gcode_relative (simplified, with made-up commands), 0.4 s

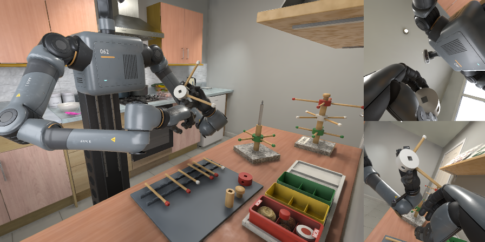R 466 24 256, -15 61 -78, 27 78 56, 22, tips 17 28 123, 25 66 125, 6 66 125, -13 40 66. L 386 108 360, -8 -94 32, 55 -31 -78, 46, tips 16 -13 123, 26 -75 125, 6 -75 125, -14 -43 56. Base. Camera 873 -457 474, -62 72 -30, 76 65 0

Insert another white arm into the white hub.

T1 G91 G1 X-7.6 Y13.7 Z-86.3 A-9.5 B-4.2 C1.1 S21.9
T2 G91 G1 X-2.9 Y6.4 Z-1.8 A2.4 B-12.9 C9.0 S30.5
